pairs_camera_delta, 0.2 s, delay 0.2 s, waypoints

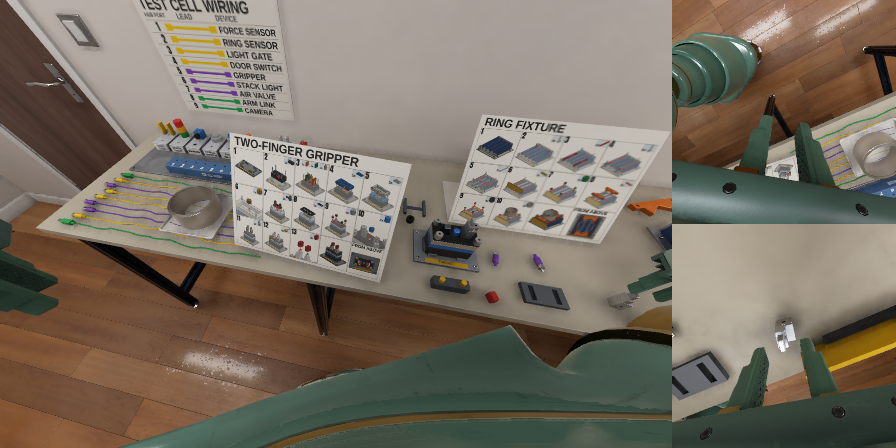R 674 146 481, 1 61 79, 92 31 -25, 34. L -348 80 262, 0 61 79, -62 -62 48, 25. Base. Camera 553, 0 -61 -80

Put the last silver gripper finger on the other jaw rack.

R: position x=+0 y=+6 z=+8 rotation rx=+0.0 ry=-0.4 rz=-0.4 | L: position x=+0 y=+0 z=+1 rotation rx=-0.5 ry=-0.5 rz=-0.6 | base forward=+0 left=+0 turn_left=+0.0
